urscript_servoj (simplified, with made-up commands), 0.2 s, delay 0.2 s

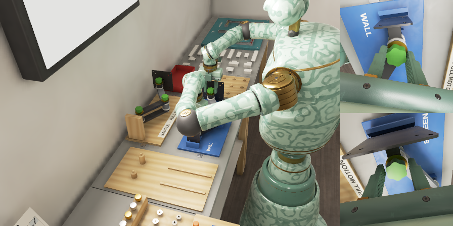R joints 82 35 -86 111 112 -110 17, 429 -126 119, 0 0 -100, -100 -7 0, 41. L joints 80 35 -87 113 111 -109 6, 414 124 108, -1 0 -100, 96 -29 -1, 33. Torso joints 333. Base. Camera -27 1202 1018, 38 -71 -59, -91 -41 -8
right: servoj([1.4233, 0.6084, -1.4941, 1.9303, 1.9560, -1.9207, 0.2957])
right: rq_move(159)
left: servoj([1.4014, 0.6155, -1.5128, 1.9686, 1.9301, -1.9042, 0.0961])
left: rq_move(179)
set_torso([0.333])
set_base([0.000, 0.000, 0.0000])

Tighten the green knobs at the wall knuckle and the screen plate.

right: servoj([1.3203, 0.5965, -1.3735, 1.9277, 1.9632, -2.0427, -0.5781])
left: servoj([1.3185, 0.6079, -1.4201, 1.9694, 1.9246, -1.9919, -0.7852])
left: rq_move(252)
set_base([0.000, 0.000, -0.0001])
